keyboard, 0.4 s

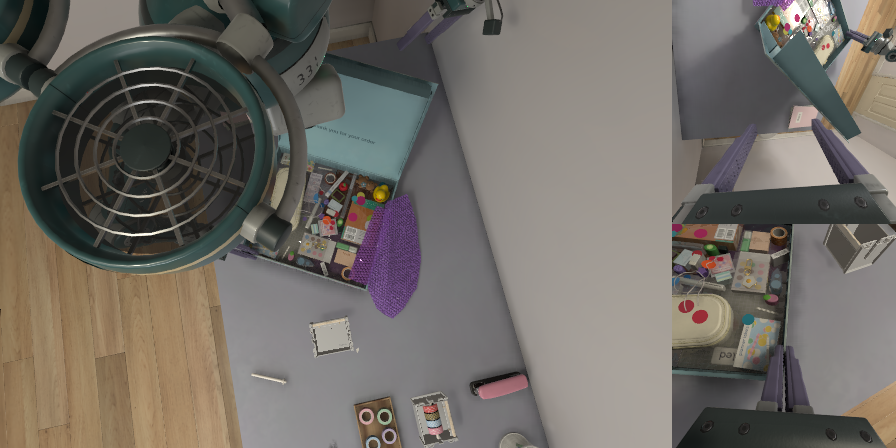R -231 1055 106, 54 82 -17, -30 0 -95, 3. L 173 704 523, -48 88 -6, -75 -44 -49, 80. Camera 1111, 0 98 18, 100 0 0

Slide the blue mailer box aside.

R> a1 w22 e3 z2
